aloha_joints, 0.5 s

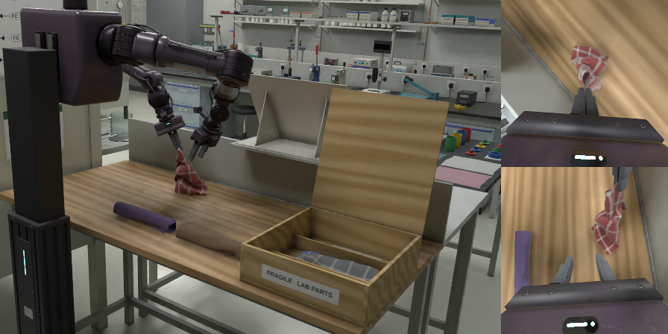R joints 73 60 -99 105 -50 9 41, 432 -161 1038, -1 49 -87, 100 2 0, 43. L joints 86 25 -116 89 -39 -4 11, 523 12 1019, 19 -35 -92, -58 71 -39, 2. Torso joints 941. Base. Camera -982 -1416 1544, 78 56 -28, 59 -81 4
[1.504, 0.439, -2.023, 1.562, -0.680, -0.076, 0.197, 0.02, 1.281, 1.052, -1.720, 1.829, -0.876, 0.152, 0.711, 0.39, 0.941, 0.000, 0.000, 0.000]

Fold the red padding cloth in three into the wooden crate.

[1.605, 0.428, -1.901, 1.611, -0.996, 0.001, 0.548, 0.01, 1.191, 1.092, -1.698, 1.728, -0.735, 0.374, 0.600, 0.39, 0.941, 0.000, 0.000, 0.000]
